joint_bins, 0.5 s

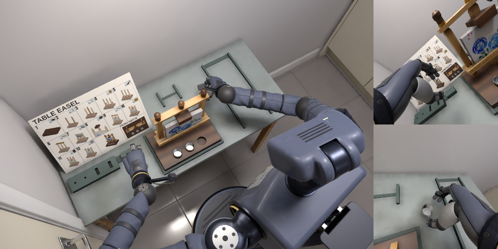R joints 22 31 -42 95 0 -74 98, 568 -225 70, 22 22 -95, 67 -75 -2, 53, tips 15 13 124, 24 81 125, 6 81 125, -10 40 66, -21 39 60. L joints 81 70 -118 127 -9 -37 93, 485 213 207, 35 -14 -93, -86 35 -37, 38, tips 15 -20 124, 23 -73 126, 6 -73 125, -10 -41 66, -22 -40 59. Torso joints 765. Base. Camera 105 339 1405, 28 -27 -92, -67 -74 1

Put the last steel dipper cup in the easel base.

133 123 126 121 125 128 126 142 128 128 128 128 128 128 128 128 128 128 128 128 128 128 128 128 128 128 127 128 129 128 103 128 128 128 128 128 128 128 128 128 128 128 128 128 128 128 128 128 128 128
